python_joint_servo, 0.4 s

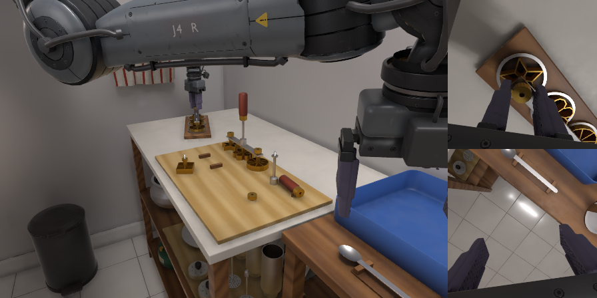R joints 20 1 21 82 14 -99 72, 529 -377 238, 9 13 -99, 96 -28 5, 94. L joints 35 68 -105 47 -23 23 -49, 224 713 78, 0 0 -100, 70 -72 0, 31. Torso joints 657. Base. Camera 347 -641 417, 0 92 -38, 100 -1 -3
right.servo_j([0.345, 0.010, 0.361, 1.430, 0.253, -1.723, 1.256])
right.gripper.move(0.094)
left.servo_j([0.609, 1.186, -1.829, 0.812, -0.397, 0.396, -0.857])
left.gripper.move(0.031)
torso.move(0.657)
base.move(0.000, 0.000, 0.000)

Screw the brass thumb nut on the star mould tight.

left.servo_j([0.467, 1.189, -1.540, 0.792, -0.526, 0.342, -0.128])
